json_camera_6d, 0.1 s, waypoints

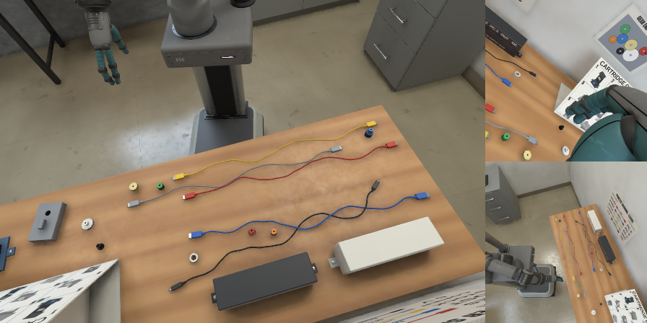R -282 -224 621, 8 49 87, -2 87 -49, 81, tips 13 -10 103, 18 89 104, 3 90 105. Base. Camera 769, -8 -48 -87
{"arm": {"position": [-0.282, -0.224, 0.621], "rotation": [0.996, -0.021, -0.083, -0.023, 0.873, -0.488], "gripper": 0.081, "thumb": [0.013, -0.010, 0.103], "index": [0.018, 0.089, 0.104], "middle": [0.003, 0.090, 0.105]}, "base": [0.000, 0.000, 0.000]}

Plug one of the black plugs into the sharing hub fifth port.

{"arm": {"position": [-0.282, -0.222, 0.620], "rotation": [0.996, -0.020, -0.083, -0.022, 0.874, -0.485], "gripper": 0.081, "thumb": [0.013, -0.010, 0.103], "index": [0.018, 0.089, 0.104], "middle": [0.003, 0.090, 0.105]}, "base": [0.055, 0.014, 0.057]}
